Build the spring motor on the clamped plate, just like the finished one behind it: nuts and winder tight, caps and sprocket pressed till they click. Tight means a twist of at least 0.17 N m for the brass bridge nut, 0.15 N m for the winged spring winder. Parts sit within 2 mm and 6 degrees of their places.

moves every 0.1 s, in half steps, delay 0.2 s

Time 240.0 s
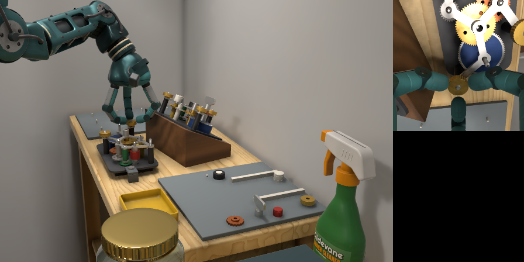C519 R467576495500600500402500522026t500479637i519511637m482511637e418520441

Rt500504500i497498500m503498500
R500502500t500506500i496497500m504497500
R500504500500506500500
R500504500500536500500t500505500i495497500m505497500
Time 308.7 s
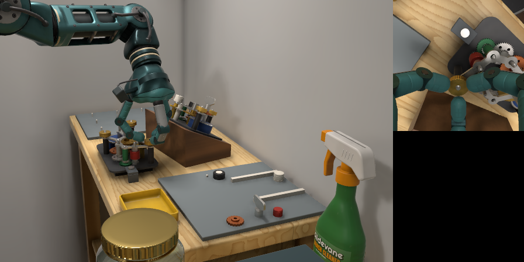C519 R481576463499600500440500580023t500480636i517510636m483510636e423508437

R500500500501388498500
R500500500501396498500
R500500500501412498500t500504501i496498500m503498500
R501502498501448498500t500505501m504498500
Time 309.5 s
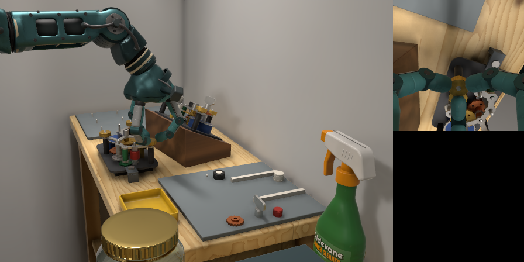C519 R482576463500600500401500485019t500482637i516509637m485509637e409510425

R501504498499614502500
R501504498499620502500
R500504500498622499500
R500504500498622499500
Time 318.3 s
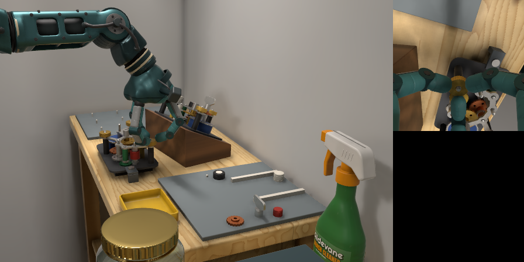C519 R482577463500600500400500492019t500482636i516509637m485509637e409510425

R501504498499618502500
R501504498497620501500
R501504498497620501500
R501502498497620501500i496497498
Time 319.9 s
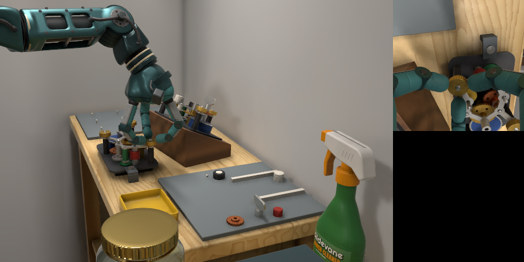C519 R481577463499600500401499514025t500479636i518510636m482510636e413509428

R501504498499482497500
R498504499500534500500t500504500i496498500m504498500
R498504499500574500500t500500499i498499499m501499499
R498504499499600502500t500502498i495497497m504498497
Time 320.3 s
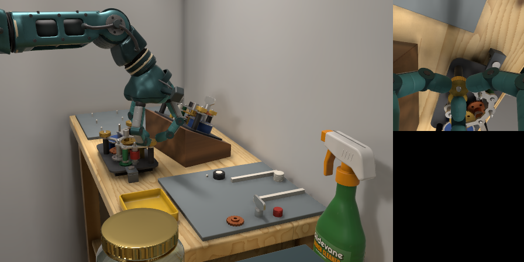C519 R482577463501600500402501482020t500482636i516509637m484509636e409510425

R500504500499612502500
R500504500498620499500i496498497
R500504500498622499500t500503498
R500502500497620501500
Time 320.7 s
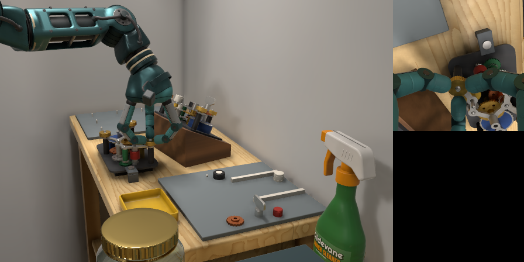C519 R481577463500600501413499550019t500482636i515509636m485509636e415509429

R500502500499620502500t500504498i495497497m505497497
R501500498497592501500t500502499i498499499m502499499
R501498498497546501500t500500501i500500501m499500500
R501498498497486501500t500499500i501500500m499501500
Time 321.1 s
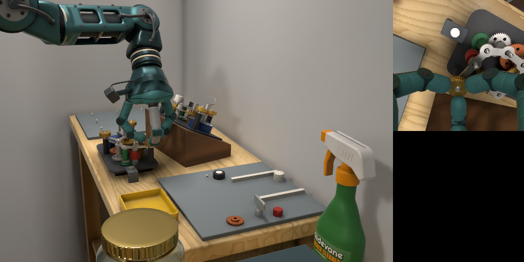C519 R482577464500600501477499597019t500481635i515509636m485509636e426507438

R500498500500430500500t500498500i502501500m498501500
R498498499500394500500
R499498497500384500500i502501500
R499500497500384500500m499501500
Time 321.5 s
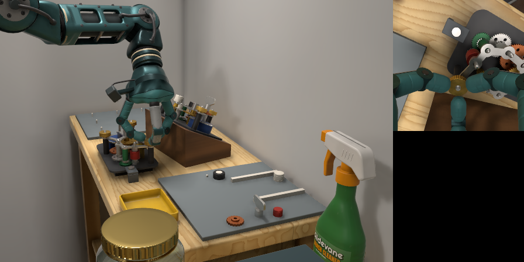C519 R482577464500600500457499590022t500480636i516509636m483510636e426507439

R498500499500384500500t500499501
R500500500501386498500
R500500500501394498500m499500501
R501500498501412498500
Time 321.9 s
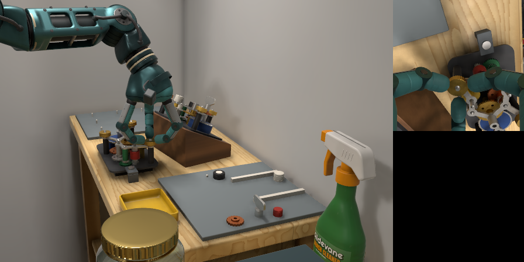C519 R481577463499600500404499529025t500479636i518510636m482510636e415509429

R503500499501450498500
R501500498501482498500
hold
hold
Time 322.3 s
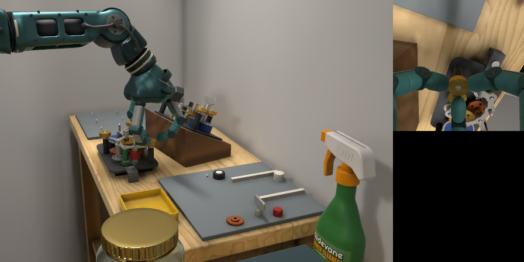C519 R482577463500600500402500479026t500479637i518510636m482511637e409510425

R500502500t500504500i497498501m504498500
R500504500t500505500i496498501m505497500
Rt500505500i496498500
Rt500499500m504497500
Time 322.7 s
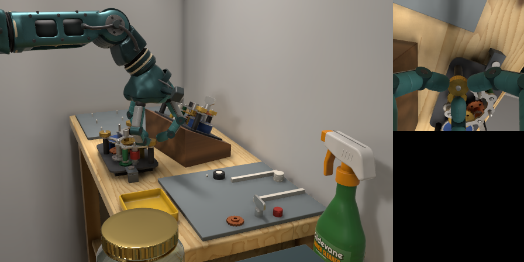C519 R481577463500600500402500479023t500480637i517510637m483510637e409510425

R500504500t500502498i495497497m504498497
Rt500503497i495497496m505497496
hold
R501504498499504502500
R501504498499524502500i495497497
R500504500498546499500
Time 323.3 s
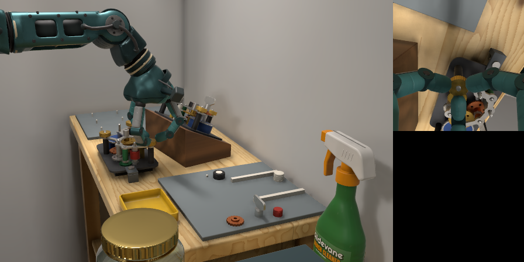C519 R481577463500600501402500479019t500482636i516509637m485509636e409510425

R500504500498558499500
R501504498500560500500
R501502498500560500500t500504498i494497497
R500502500500560500500m506496496
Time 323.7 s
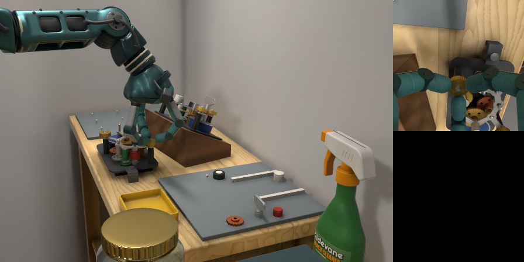C519 R481577463500600500400500509019t500482636i515509636m485509636e411510426

R500502500499560502500t500505498i493496496m507496496
R500504500499560502500t500505497i492496495m508495495
R500504500497560501500
R500504500498562499500t500506496i491495494m509495494
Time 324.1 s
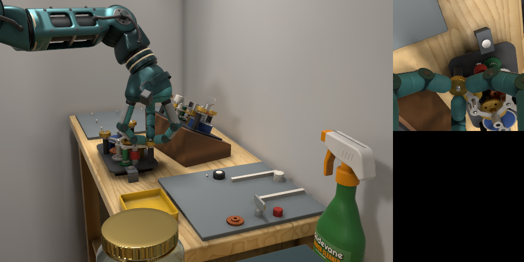C519 R481577463500600501413500549019t500482636i515509636m485509636e415509430

R500502500500562500500
R501502498500556500500t500507496i490494494m510494493
R501502498499538502500t500508495i489494493m511494492
hold
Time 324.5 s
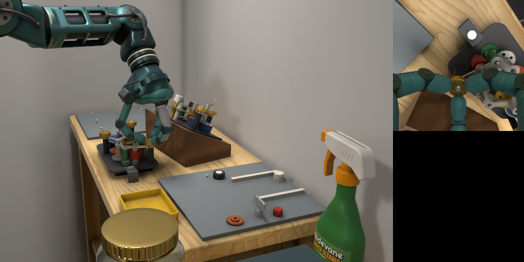C519 R482577463501600500440500580019t500482636i515509636m485509636e420508435

Rt500509495i488493492m512493492
Rt500509494i487493491m513492491
Rt500507495i490494493m510494493
Rt500502499i496498498m504498498
Rt500499500i501500500m499500500
Rt500498500i501501500m499501500
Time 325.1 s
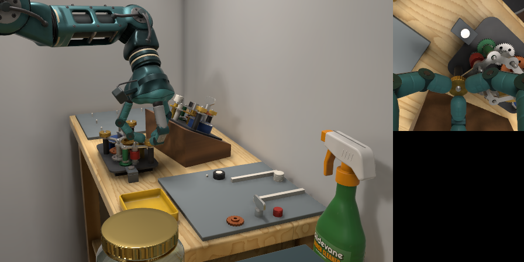C519 R482577463500600500449500586019t500482636i515509636m485509636e423508437

Rt500497500i502501500m498501500
Ri502501500m498501500
Ri502501500m498501500
hold
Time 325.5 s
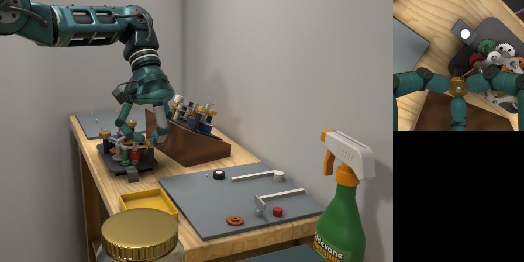C519 R482577463500600500449500586022t500480636i516509636m484509636e423508437

hold
hold
R500498500
R500496500500492500500
R500498500500454500500
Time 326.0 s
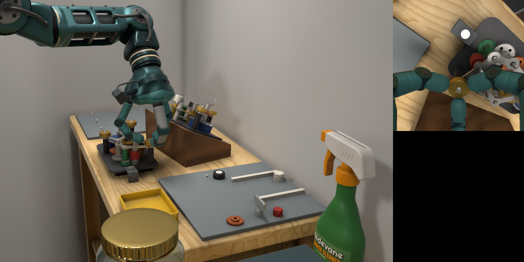C519 R482577463500600500450500586025t500479636i518510636m482510636e423508437

R499500502500412500500
R497500498500388500500m499500501
R498498499500384500500
R499498497501390498500
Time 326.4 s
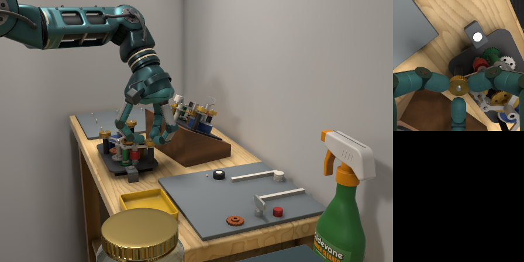C519 R482577464499600500419500559025t500479636i518510636m482510636e419509433

R501500498503398499500m501500500
R501502498501426498500t500505501i496498501m505497500
R503504499501464498500
R500504500500490500500i496498500
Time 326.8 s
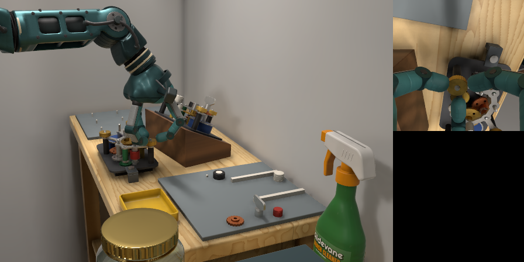C519 R481577463500600500401500488025t500479636i518510636m482510637e410510426

Rt500500499i499500499m501500499
Rt500503497i495497496m505497496
hold
hold
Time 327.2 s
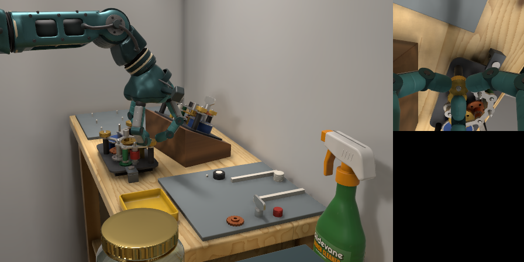C519 R482577463500600500402500479019t500482637i516509637m484509637e409510425

hold
R500504500500514500500
R500504500500538500500
R500502500500554500500
R500502500497560501500
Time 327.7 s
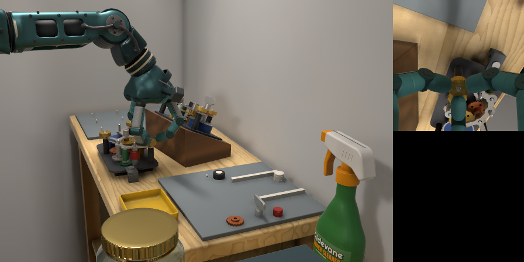C519 R482577463500600500402500482019t500482636i516509636m485509636e409510425

R500504500497560501500t500504498i494497497m506496497
R500504500500562500500
R500504500500562500500t500505498i492496496m508496496
R501504498499562502500
